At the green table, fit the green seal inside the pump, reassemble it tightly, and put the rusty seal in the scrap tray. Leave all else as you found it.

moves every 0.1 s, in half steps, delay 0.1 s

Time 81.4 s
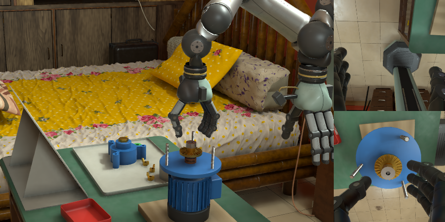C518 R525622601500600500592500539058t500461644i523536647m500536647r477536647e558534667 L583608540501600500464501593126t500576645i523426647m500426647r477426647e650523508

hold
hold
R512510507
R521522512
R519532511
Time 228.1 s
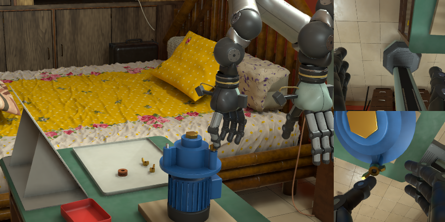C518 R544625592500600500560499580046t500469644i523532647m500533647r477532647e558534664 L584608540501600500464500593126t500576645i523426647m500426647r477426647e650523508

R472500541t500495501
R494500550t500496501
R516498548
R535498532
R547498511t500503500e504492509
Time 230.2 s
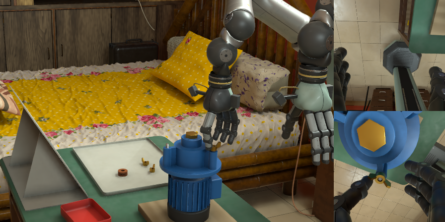C518 R541626594500600500560500580052t500464645i523532647m500533647r477532647e558535665 L584608540501600500464500593126t500576645i523426647m500426647r477426647e650523508

R496498535
R511500537
R525500533t500503499
R540498519t500504499
R547498499
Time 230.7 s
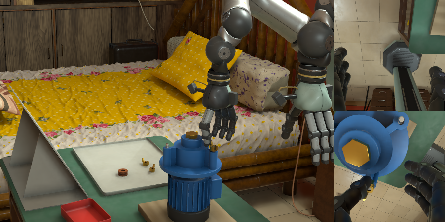C518 R541626601500600500560500580053t500462645i523532647m500533647r477532647e557534673 L583608540501600500464500593126t500576645i523426647m500426647r477426647e650523508

R541498477t500505499e506494478
R527498460
R501500454t500503500
R479500460t500500501
R461500480t500498501
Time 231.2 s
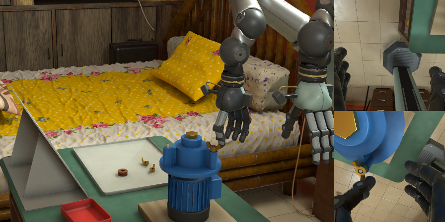C518 R549626596500600500560500580046t500469644i523532647m500533647r477532647e558534667 L584607540501600500464501593126t500576645i523426647m500426647r477426647e650523508

R455500502t500496501
R462500526t500494501
R477500544t500493501
R499500550t500494501
R521500547
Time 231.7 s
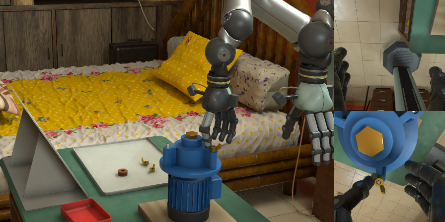C518 R540626596500600500559500580050t500465645i523532647m500533647r477532647e558535667 L584608540501600500464500593126t500576645i523426647m500426647r477426647e650523508

R540498527
R548498505t500503500
R542500480t500504500
R527500460t500505500e505498459
R504500454t500504499e507500451
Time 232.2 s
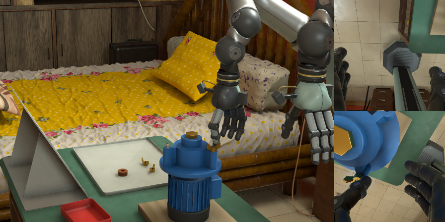C518 R548626601500600500560500580053t500462646i523532647m500533647r477532647e557534672 L583607540501600500464501593126t500576645i523426647m500426647r477426647e650523508

R480498458e505504455
R462500478
R453500501
R463500520t500496501
R475500532t500495501
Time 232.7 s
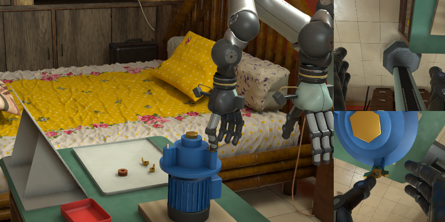C518 R543626593500600500559499580046t500469644i523532647m500533647r477532647e558534664 L584608540501600500464500593126t500576645i523426647m500426647r477426647e650523508

R489500535t500496501
R500500528500502500500
R502500501500512500500
R499502474500524500500t500502500
R498506460500528500500t500503499
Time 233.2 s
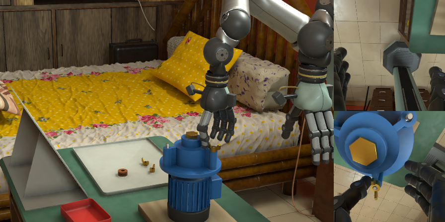C518 R539626598500600500562500578053t500462646i523532647m500533647r477532647e557535668 L584607540501600500464501593126t500576645i523426647m500426647r477426647e650523508

R499506462500524500500
R499502478499514502500
R500498496
hold
R502498504500500500500
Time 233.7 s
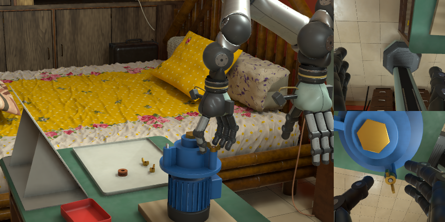C518 R538628590500600500575500567050t500465645i523532647m500533647r477532647e557537661 L583608540501600500464500593126t500576645i523426647m500426647r477426647e650523508

hold
Rt500501500i500498500m500498500r500498500
R501500503500494500500t500505500i500495500m500495500r500495500
R502498504500488500500t500508500i500491500m500491500r500491500
R503498502500486500500t500511500i500489500m500489500r500489500
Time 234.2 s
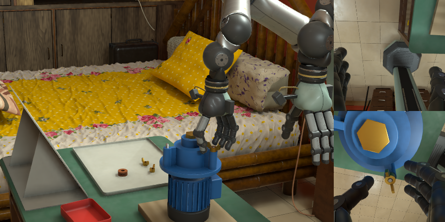C518 R538628590500600500574500568048t500466645i523531647m500531647r477531647e557537661 L583608540501600500464500593126t500576645i523426647m500426647r477426647e650523508

R502498501500486500500t500512500i500488500m500488500r500488500
R502500501500486500500t500512500i500488500m500488500r500488500
R502500501500486500500t500511500i500493500m500489500r500489500
R503498502500486500500t500505500i500494500m500494500r500495500
R501498503499488502500t500505500i500496500m500500499r500496500
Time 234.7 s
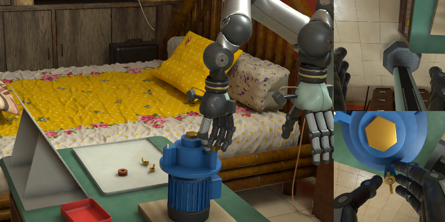C518 R539628590500600500564499577018t500481645i523515647m500516647r477515647e558537660 L583608540501600500464500593126t500576645i523426647m500426647r477426647e650523508

Rt500502499i500498499m500496498
R501498503500498500500t500508497i500497498m500493497r500496498
Rt500513494i500494497m500489497r500493497
Rt500515494i500494498m500488497r500493497
R503498502500508500500t500514494m500488496
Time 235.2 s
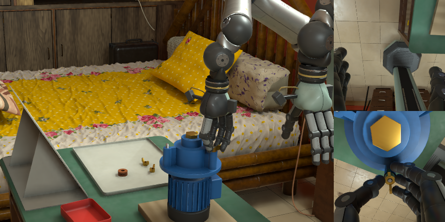C518 R539628590500600500559500580014t500485644i523510645m500516647r477510646e558536660 L583608540501600500464500593126t500576645i523426647m500426647r477426647e650523508

R503498502500518500500m500487496
R503498502498538499500r500494498
R502498504497558501500e496506500
R501498503499582502500e502498497
R502498501499600502500e501502494
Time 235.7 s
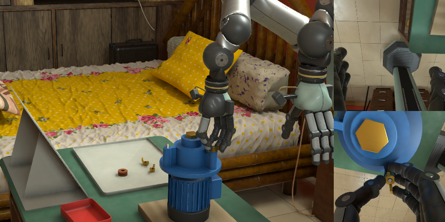C518 R539628590500600500579500561013t500485644i523508645m500515647r477510646e557537661 L583608540501600500464501593126t500576645i523426647m500426647r477426647e650523508

R502498501499608502500e500502496
R502498501498608499500e500500496
R502500501498612499500e500500496
R502500504499604502500t500514494i500498499r500490496
R504498505499566502500r500494497e499502497
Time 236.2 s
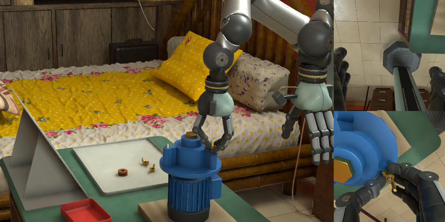C518 R539628589500600500595500468012t500486644i523506644m500515647r477508646e558537660 L583608540501600500464500593126t500576645i523426647m500426647r477426647e650523508

Rr500498499
R506498506501504498500m500487495
Rt500512495
hold
Rt500509496m500489496
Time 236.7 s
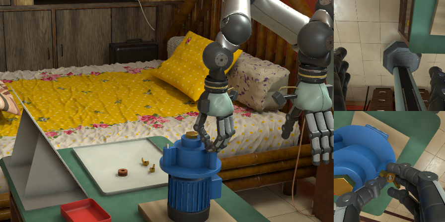C518 R538628589500600500581500442011t500487644i523505643m500516648r477503643e558537660 L583608540501600500464500593126t500576645i523426647m500426647r477426647e650523508

Rt500503499m500496499
Rt500499500m500501500
Ri500501500r500501500
Rt500499500i500502500m500501500r500502500
Rm500501500
Rt500498499i500504500m500503499r500504500
Rt500493500i500510502m500506499r500511502
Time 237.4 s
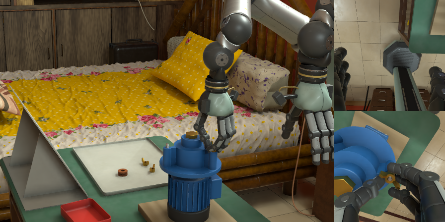C518 R539628590500600500581500442016t500484644i523506643m500518648r477504643e558537660 L583608540501600500464500593126t500576645i523426647m500426647r477426647e650523508

Rt500487500i500515503m500507499r500517503
Rt500485501i500517503m500509500r500519503
Rt500486501i500517502m500510500r500518502
Rt500488501i500515501m500511500r500516501
Rt500489500i500512500r500512500
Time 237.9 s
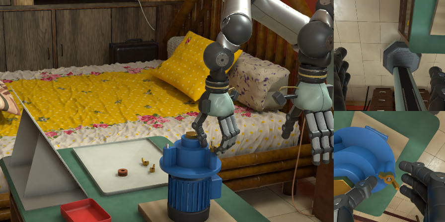C518 R539628590501600500582500442041t500470645i523526647m500529647r477526646e558537660 L584608540501600500464500593126t500576645i523426647m500426647r477426647e650523508

Rt500489500m500505499r500507500
Rt500489500
Rt500488500
R496500507t500488500
Rt500487500
R495496509t500487500
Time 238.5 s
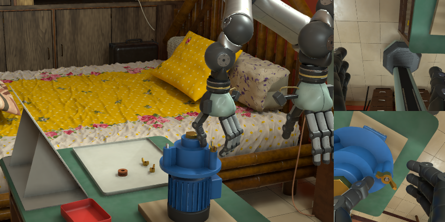C518 R540628589501600500582500442052t500466644i523536647m500535646r477535646e558537660 L584608540501600500464500593126t500576645i523426647m500426647r477426647e650523508

R493476508t500486500
R492454509e518472501
R492446518t500487500e526458508
R490448529t500489501e522462517
R481466549500496500500t500502501
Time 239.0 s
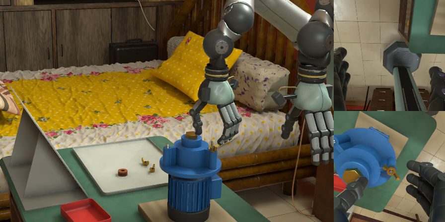C518 R538619591500600500581500442064t500454644i523536647m500535646r477535646e561531661 L583608540501600500464501593126t500576645i523426647m500426647r477426647e650523508

R470488573500494500500t500509500
R458498596500494500500t500510500
R453500614500492500500t500507500
R453504618500492500500e501500582
R453512618500492500500t500502500e499508578
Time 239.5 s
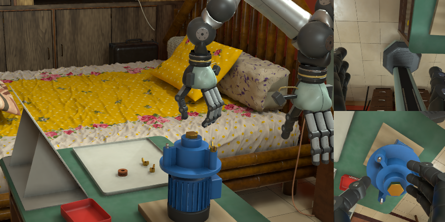C518 R527616614500600500585500447057t500461645i523536647m500535646r477535646e561528679 L583608540501600500464500593126t500576645i523426647m500426647r477426647e650523508

R454530612502492501500e490526573
R458554605502492501500e486536564
R460576597503492499500e485542554
R463584587500492500500e481552549
R467588580500492500500e477570551
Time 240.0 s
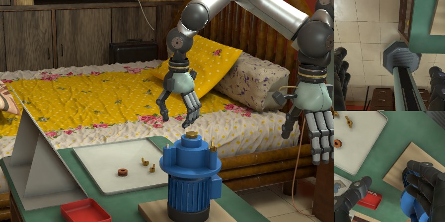C518 R515630643501600500589499454056t500462645i523536647m500535646r477535646e559535699 L583608540501600500464500593126t500576645i523426647m500426647r477426647e650523508

R468590583502492501500e480576551
R468590583502492501500e485576547
R468590583500492500500e488576541
R467588580500492500500e492570534
R467588580501492503500e494574531
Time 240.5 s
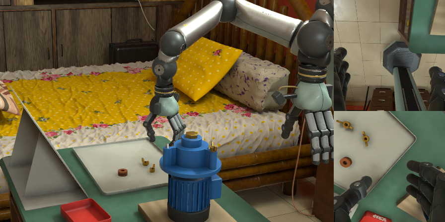C518 R505655665501600500592499461056t500462645i523536647m500535646r477535646e554555713 L583608540501600500464501593126t500576645i523426647m500426647r477426647e650523508

R470586575501494503500e495574525
R474582568502494501500e495564513
R483566546e495546504
R493546524499498502500e495534497
R498522511e498518499
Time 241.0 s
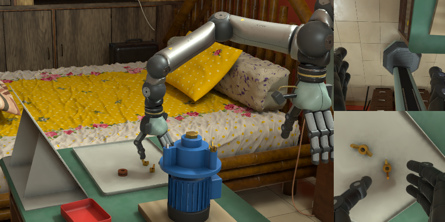C518 R498677682501600500594499466056t500462645i523536647m500535646r477535646e553572718 L583607540501600500464501593126t500576645i523426647m500426647r477426647e650523508

R501504503e498508496
hold
hold
hold
hold
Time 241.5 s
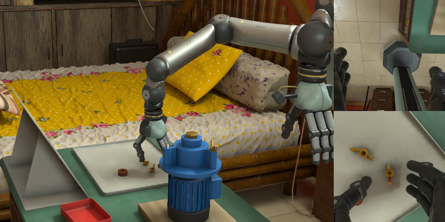C518 R497679683500600500594500466056t500462645i523536647m500535646r477535646e553574719 L583608540501600500464501593126t500576645i523426647m500426647r477426647e650523508

R504496498
R503496495
hold
hold
hold
R502506501t500503500i500497500m500497500r500497500
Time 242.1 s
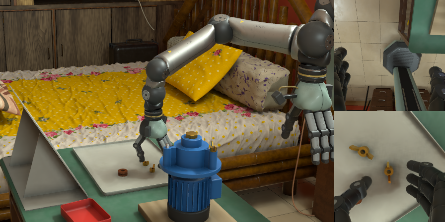C518 R497679682500600500594500466056t500462645i523536647m500535646r477535646e553574719 L583608540501600500464501593126t500576645i523426647m500426647r477426647e650523508

R502514501t500506500i500494500m500494500r500494500
R500520500t500509500i500491500m500491500r500491500
R500524500t500511500i500489500m500489500r500489500
R502522501t500512500i500488500m500488500r500488500
R502516501t500512500i500488500m500488500r500488500
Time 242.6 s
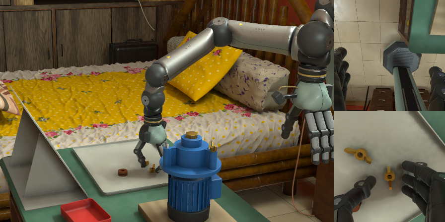C518 R497684682500600500594500466037t500471645i523526647m500526646r477525647e553576718 L583608540501600500464501593126t500576645i523426647m500426647r477426647e650523508

R503508499t500512500i500488500m500488500r500488500
Rt500507500i500496500m500496500r500499500
Rt500506498i500497499m500497499r500497499
Rt500511496i500495498m500495498r500495498
Rt500514494i500493497m500492497r500492497
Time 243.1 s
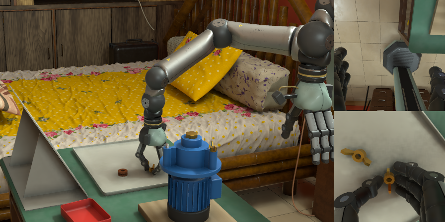C518 R497686682500600500594500466016t500483645i523515646m500516646r477515646e552578717 L583608540501600500464501593126t500576645i523426647m500426647r477426647e650523508

R502496501t500511495i500494498
R502486501t500510496m500490497r500496499
R503476499i500497499m500488496
R503468499t500504499i500499500m500490497r500499501
R503468499
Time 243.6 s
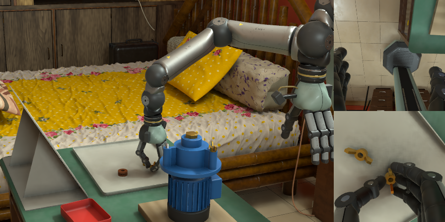C518 R497683682500600500594500466013t500486643i523510645m500516647r477510645e553577718 L583608540501600500464501593126t500576645i523426647m500426647r477426647e650523508

R501478498
Rt500506498i500498500r500499499
hold
hold
R503476495
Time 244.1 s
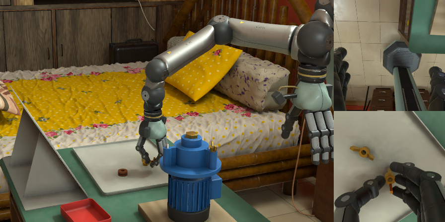C518 R497679682500600500594500466014t500485644i523510645m500516647r477510645e553575719 L583608540501600500464501593126t500576645i523426647m500426647r477426647e650523508

R505450487
R506426466500504500500
R510414446500508500500
R511412425502510501500t500507498m500490497r500498500e488458461
R512412412500512500500t500509497i500498499e484454447
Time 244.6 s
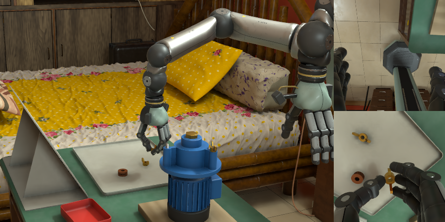C518 R498663674500600499593500462014t500485644i523510645m500516647r477510645e553569718 L583607540501600500464501593126t500576645i523426647m500426647r477426647e650523508

R512414408500512500500t500510496i500497498m500489496r500497499e488440437
R513412406500514500500t500506498i500499499m500491497r500499499e491430428
R514414409500514500500e496432424
R514416409500512500500e501438422
R514416409500512500500r500499500e505442420
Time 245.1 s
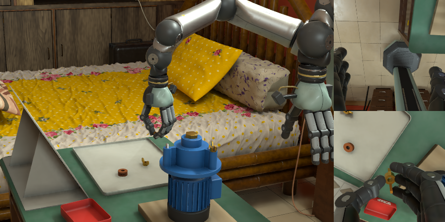C518 R501640649500600500587500451013t500485644i523510645m500516647r477509645e552552702 L583608540501600500464501593126t500576645i523426647m500426647r477426647e650523508

R515414407500512500500e509442413
R513420406500512500500e517444406
R513430401500514500500e519456400
R516446392498514499500e517474394
R516464384498512499500e518486388
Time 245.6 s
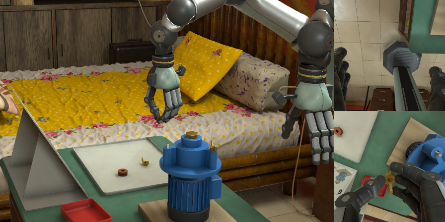C518 R505619622500600500581500441013t500485644i523510645m500516647r477509645e555537679 L583607540501600500464501593126t500576645i523426647m500426647r477426647e650523508

R516482384499512502500e517502383
R516494389499512502500e517518390
R514504411499510502500t500507498i500498500m500490497r500497499
R512510435499506502500t500506498r500498499
R507524465
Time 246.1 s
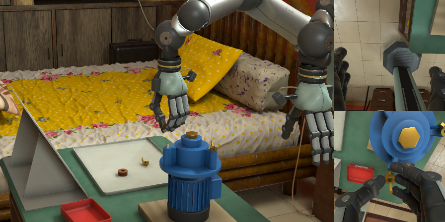C518 R509617593500600500574500433013t500485644i523510645m500516647r477509645e560537651 L583608540501600500464500593126t500576645i523426647m500426647r477426647e650523508

R503534490498502499500i500498499
R502524501
hold
R502498504
hold
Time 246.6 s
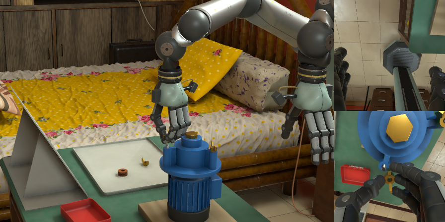C518 R509622590500600500573500432013t500485645i523509645m500515647r477509645e560541647 L583608540501600500464501593126t500576645i523426647m500426647r477426647e650523508

hold
R501502510
R500504516
R500504516
R501504514
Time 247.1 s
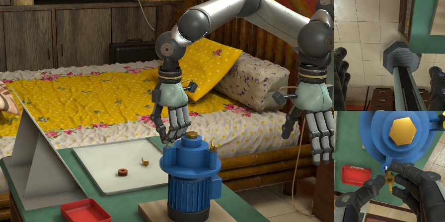C518 R509623592500600500573500432013t500485645i523509645m500515647r477509645e559541649 L583608540501600500464500593126t500576645i523426647m500426647r477426647e650523508

R501506510
R502510504500502500500
R502510504500516500500
R502510504500530500500
R502510504500536500500
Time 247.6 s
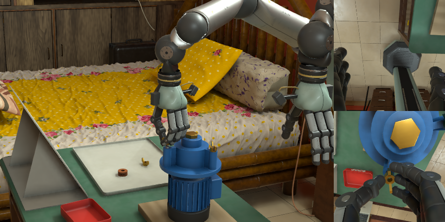C518 R509625593500600500567500426013t500485645i523509645m500515647r477509645e558542651 L583608540501600500464500593126t500576645i523426647m500426647r477426647e650523508

R502508504499536502500e497506498
R502504504499536502500e500500496
R503502502500534500500i500500501m500492497r500499500
R503502502500520500500i500500501
R503502502500508500500t500509497
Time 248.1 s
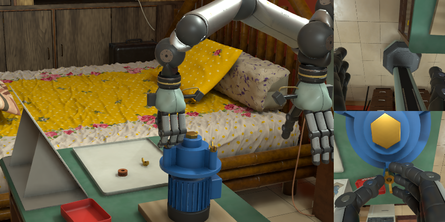C518 R509627593500600500540500409013t500484645i523509645m500514647r477509645e557544651 L584608540501600500464500593126t500576645i523426647m500426647r477426647e650523508

Rt500510496i500498499m500492497r500497499
Rt500511496m500491497r500496499
Rt500509497m500493498r500497499
Rt500503499i500501500m500498499r500499500
Rt500499500i500502501m500501500r500501500
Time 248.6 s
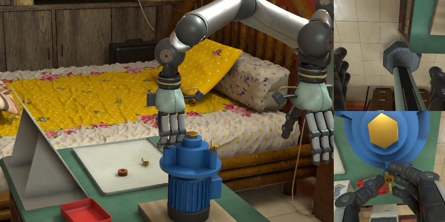C518 R509627593500600500539500408014t500483645i523508645m500515647r477509645e557544651 L583608540501600500464500593126t500576645i523426647m500426647r477426647e650523508

Rr500502500
Rt500499500i500502501m500501500r500502500
Rt500499500i500502500m500501500r500502500
Rt500497500i500504500m500503500r500504500
Rt500493500i500510501m500506500r500509501
Rt500489499i500514501m500509500r500513501
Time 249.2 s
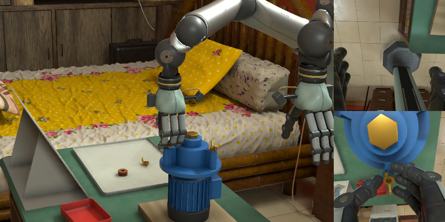C518 R509627593500600500539500408019t500480645i523511645m500517647r477512645e557544651 L583608540501600500464500593126t500576645i523426647m500426647r477426647e650523508

Rt500488500i500515501m500511500r500514501
Rt500488500i500515501m500512500r500514501
Rt500492500i500511500r500510500
Rt500496500r500507500
hold
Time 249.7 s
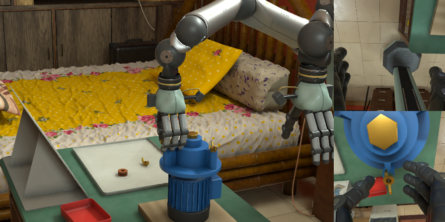C518 R509627593500600500539500408048t500466645i523531647m500531647r477531646e557544651 L583608540501600500464500593126t500576645i523426647m500426647r477426647e650523508

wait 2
R503498502
R504496498
R504492493
R505490491
R506490490
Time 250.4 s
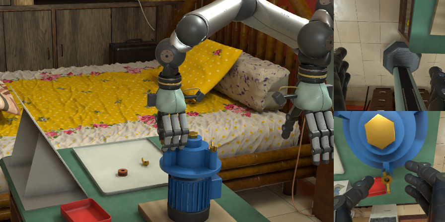C518 R509627592500600500539500408049t500466645i523533646m500533647r477533646e557544650 L583608540501600500464500593126t500576645i523426647m500426647r477426647e650523508

R506492490500502500500
R505494491
R504496498
hold
hold
